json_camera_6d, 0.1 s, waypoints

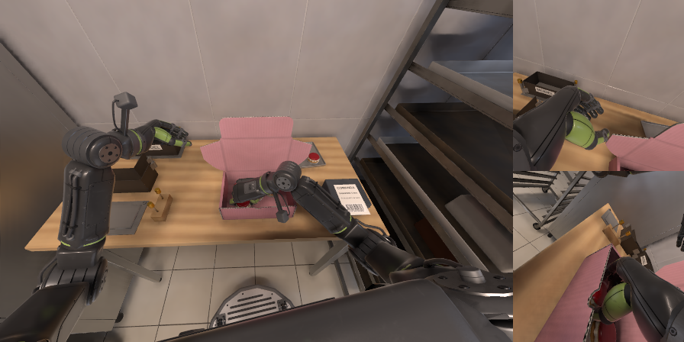R -48 114 605, -14 45 88, -99 0 -15, 30, tips 14 15 124, 15 76 125, 6 45 65, -10 42 58, -22 41 53. L -216 -97 517, 67 13 73, 50 65 -57, 28, tips 15 -25 124, 21 -69 125, 4 -68 125, -12 -69 122, -28 -71 109. Base. Head -11 49. Camera 555, 0 -66 -75
{"right": {"position": [-0.048, 0.114, 0.605], "rotation": [0.065, 0.893, -0.446, -0.988, -0.005, -0.153], "gripper": 0.030, "thumb": [0.014, 0.015, 0.124], "index": [0.015, 0.076, 0.125], "middle": [0.006, 0.045, 0.065], "ring": [-0.010, 0.042, 0.058], "little": [-0.022, 0.041, 0.053]}, "left": {"position": [-0.216, -0.097, 0.517], "rotation": [0.555, -0.746, -0.368, 0.498, 0.652, -0.572], "gripper": 0.028, "thumb": [0.015, -0.025, 0.124], "index": [0.021, -0.069, 0.125], "middle": [0.004, -0.068, 0.125], "ring": [-0.012, -0.069, 0.122], "little": [-0.028, -0.071, 0.109]}, "base": [0.000, 0.000, 0.000], "head": [-0.189, 0.849]}

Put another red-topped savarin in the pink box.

{"right": {"position": [-0.048, 0.114, 0.605], "rotation": [0.064, 0.892, -0.447, -0.988, -0.005, -0.152], "gripper": 0.016, "thumb": [0.015, 0.018, 0.124], "index": [0.015, 0.073, 0.125], "middle": [0.006, 0.045, 0.065], "ring": [-0.010, 0.042, 0.058], "little": [-0.021, 0.040, 0.053]}, "left": {"position": [-0.215, -0.097, 0.517], "rotation": [0.555, -0.746, -0.367, 0.498, 0.652, -0.572], "gripper": 0.029, "thumb": [0.015, -0.026, 0.125], "index": [0.021, -0.069, 0.126], "middle": [0.004, -0.068, 0.125], "ring": [-0.012, -0.069, 0.122], "little": [-0.027, -0.071, 0.109]}, "base": [0.001, 0.000, 0.000], "head": [-0.187, 0.848]}
